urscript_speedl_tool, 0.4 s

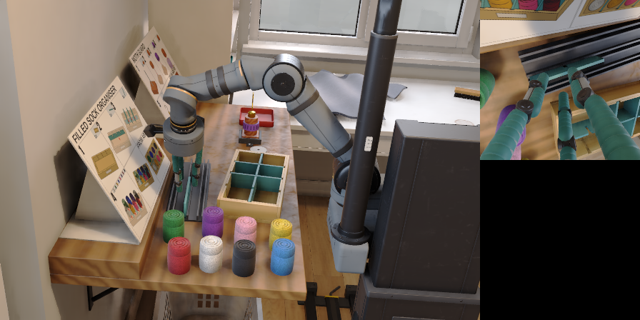R -105 741 1344, 0 95 32, -50 -27 82, 36. Base. Camera 839, 2 45 89, 100 -6 0

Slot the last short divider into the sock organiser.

speedl(in_tool([0.017, -0.027, 0.090, -0.01, 0.02, 0.01]), a=5)
rq_move(184)
set_base([0.000, 0.000, 0.000])
